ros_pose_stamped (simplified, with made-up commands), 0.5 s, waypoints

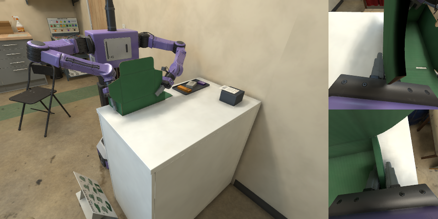R 491 -206 928, 47 -4 -88, 4 -100 6, 16. L 531 44 969, 10 -82 -56, -98 0 -18, 8. Base. Camera 1309 -523 1442, -66 54 -52, 61 79 4
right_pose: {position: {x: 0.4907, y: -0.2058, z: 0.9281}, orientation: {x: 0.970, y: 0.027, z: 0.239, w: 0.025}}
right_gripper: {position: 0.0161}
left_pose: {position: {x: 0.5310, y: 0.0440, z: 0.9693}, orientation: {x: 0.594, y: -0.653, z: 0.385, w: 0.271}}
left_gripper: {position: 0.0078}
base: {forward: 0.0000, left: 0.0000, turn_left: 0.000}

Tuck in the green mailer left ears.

right_pose: {position: {x: 0.4919, y: -0.2039, z: 0.9285}, orientation: {x: 0.972, y: 0.019, z: 0.236, w: -0.001}}
right_gripper: {position: 0.0076}
left_pose: {position: {x: 0.5482, y: 0.0991, z: 0.9997}, orientation: {x: 0.637, y: -0.616, z: 0.342, w: 0.312}}
left_gripper: {position: 0.0163}
